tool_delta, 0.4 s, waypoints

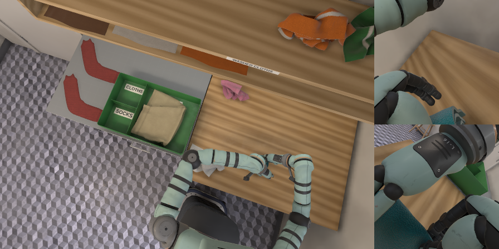R 422 1160 54, 0 100 0, -92 1 39, 4, tips 13 25 105, 18 42 105, 5 43 106. L 391 1182 -18, 0 100 0, -92 0 39, 52, tips 13 -7 104, 18 -72 106, 3 -72 105. Base. Camera 2073, 0 98 21, 100 0 0

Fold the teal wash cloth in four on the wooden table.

R499500493500500500496t504535484i497479488m500487493 L500500499500500500501t500500500i500500500m500500500 B500500500
